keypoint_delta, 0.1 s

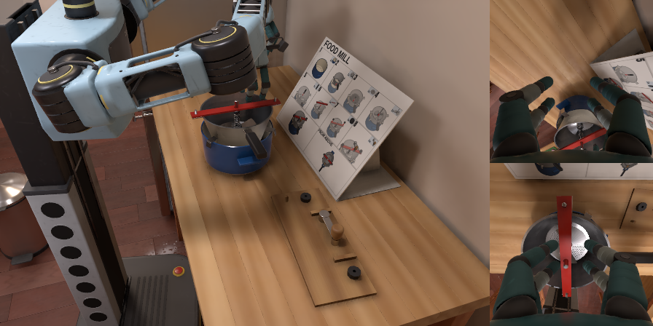R 18 468 904, 0 100 1, 32 1 -95, 36, tips 18 -26 131, 19 26 131, -19 26 131, -19 -26 131. L 40 445 1145, 0 100 0, 92 0 -40, 52, tips 19 34 131, 19 -34 131, -19 -34 131, -19 34 131. Base. Camera 680, 0 61 79, 100 0 0

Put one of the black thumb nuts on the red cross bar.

R529491436496501492504500505t500500500i500499500m500499500r500501500 L500500499504500499496500503t500501499i500500500m500500500r500500500 B500500500
